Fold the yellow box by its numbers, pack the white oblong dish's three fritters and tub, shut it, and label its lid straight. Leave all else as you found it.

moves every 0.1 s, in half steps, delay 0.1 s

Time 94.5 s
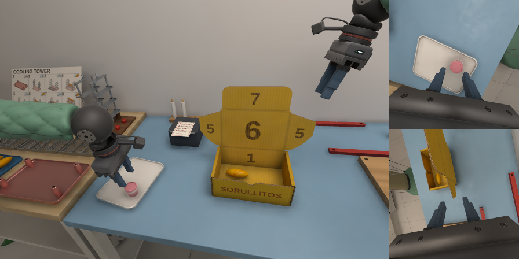C533 R577563379467594495523513596040e622515257 L437610361504598517478517404041e312532338

L501496497
hold
hold
hold
L499526498500500500511
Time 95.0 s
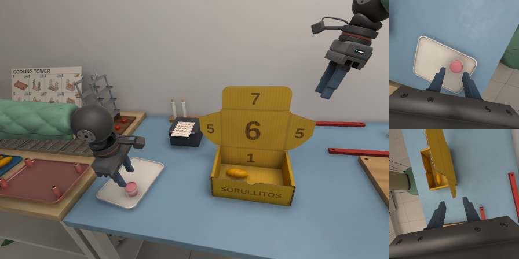C533 R577563379467594495523513596040e622515257 L437610361504598517478517404041e312532338

L499554498
L500558500
L500542500
L497522499
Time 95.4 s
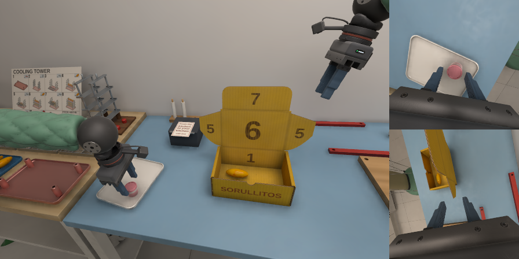C533 R577563379467594495523513596040e622515257 L438620361504599517478517404052e313538339

hold
hold
hold
L499498498500500500497
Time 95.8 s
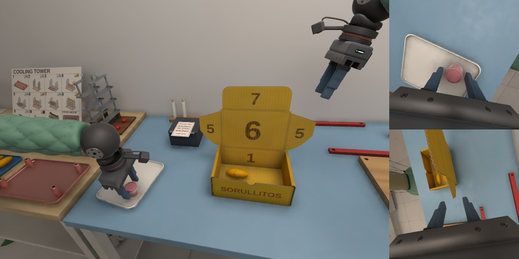C533 R577563379467594495523513596040e622515257 L437622361504599517478517404052e313538339

L499500498
hold
L499500498502500499497
L499500498
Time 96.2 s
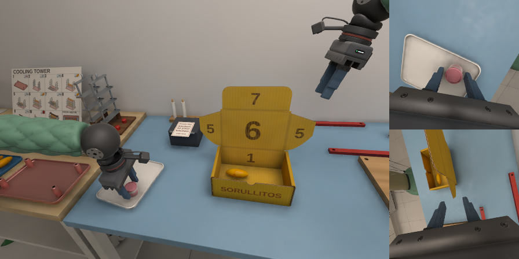C533 R577563379467594495523513596040e622515257 L438622361504598517478518404046e313539339

L499500498500500500497
L499500498
L499500498500500500497
L499500498
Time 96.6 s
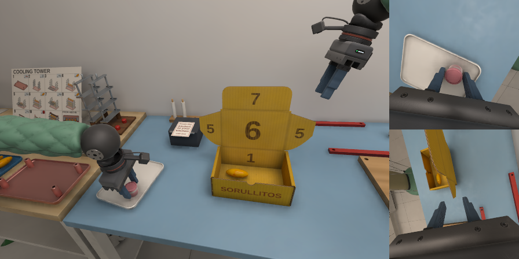C533 R577563379467594495523513596040e622515257 L437623361504598517478518404040e313539339

L499500498500500500497
hold
hold
L501456497e507478506
L508414499e508460508
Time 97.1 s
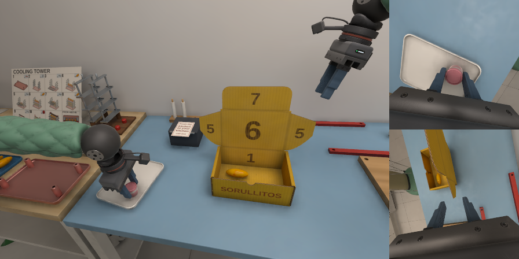C533 R577563379467594495523513596040e622515257 L438620361504598517478517404039e313537339

L537400510e532458523
L569414523
L600438535
L624454540
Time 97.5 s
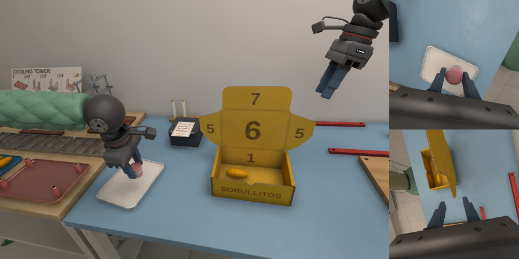C533 R577563378467594495523513596040e622514257 L451602366504598517478518404039e325529346

L634468534e638492563
Re492512517 L633474521e638492552
L634480508e636500544
L636486498e644504536
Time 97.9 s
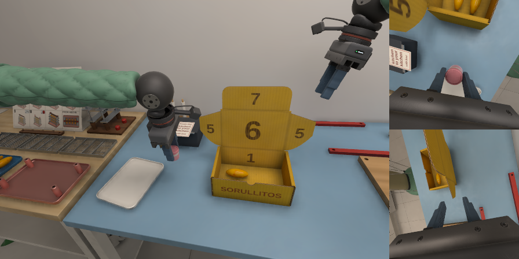C533 R577563379467594495523513596040e622515257 L481597372503599517478517404039e353527357

L639492490e647504528
L634500484e643516519
L637500480e644520512
L634500482e640514503
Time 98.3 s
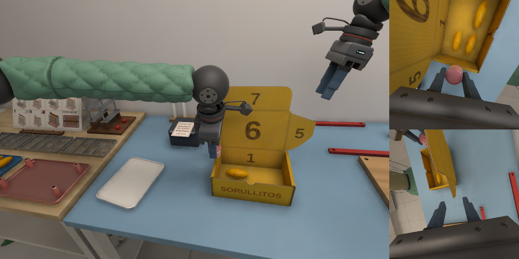C533 R577563379467594495523513596040e622515257 L511597370503599517478517404039e384527362

L637502480e650514495
L629508482e636520487
L600538490e611536485
L562570502
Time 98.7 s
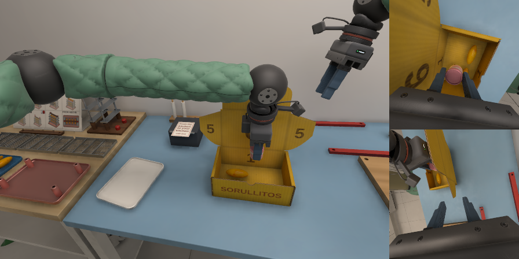C533 R577563378467594495523513596040e622515257 L539601367503598517478517404039e411530360

L528592510
L506592513
L497580508e514554492
L496552502e517534493
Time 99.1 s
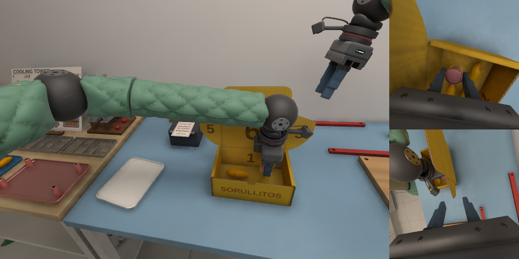C533 R577563379467594495523513596040e622515257 L543620369503599517478517404039e416541359

L497526499
hold
hold
hold
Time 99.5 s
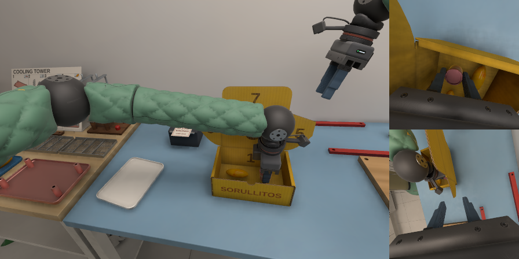C533 R577563378467594495523513596040e622515256 L543623369503598517478518404039e417543359

L497498499500500500510
hold
hold
hold
